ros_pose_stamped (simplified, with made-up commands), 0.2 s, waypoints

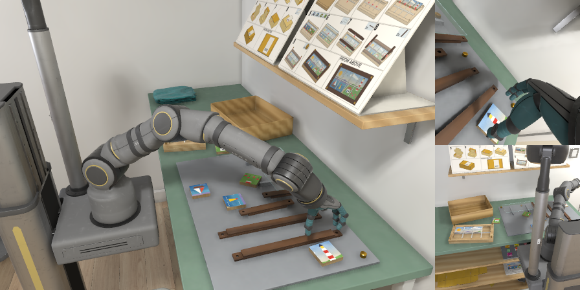R 563 -311 79, 0 0 -100, 99 11 0, 68, tips 13 -1 105, 18 80 106, 3 79 106. Base. Camera 184 -872 631, 20 87 -45, 97 -24 -3
pose: {position: {x: 0.5629, y: -0.3114, z: 0.0786}, orientation: {x: -0.667, y: -0.745, z: 0.000, w: 0.002}}
gripper: {position: 0.0681}
thumb: {thumb_x: 0.0129, thumb_y: -0.0014, thumb_z: 0.1046}
index: {index_x: 0.0180, index_y: 0.0798, index_z: 0.1057}
middle: {middle_x: 0.0030, middle_y: 0.0789, middle_z: 0.1059}
base: {forward: 0.0000, left: 0.0000, turn_left: 0.000}

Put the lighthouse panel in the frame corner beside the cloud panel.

pose: {position: {x: 0.5634, y: -0.3109, z: 0.0787}, orientation: {x: -0.667, y: -0.745, z: 0.000, w: 0.001}}
thumb: {thumb_x: 0.0129, thumb_y: -0.0013, thumb_z: 0.1046}
index: {index_x: 0.0179, index_y: 0.0794, index_z: 0.1057}
middle: {middle_x: 0.0031, middle_y: 0.0791, middle_z: 0.1059}
base: {forward: 0.0020, left: -0.0079, turn_left: 0.000}
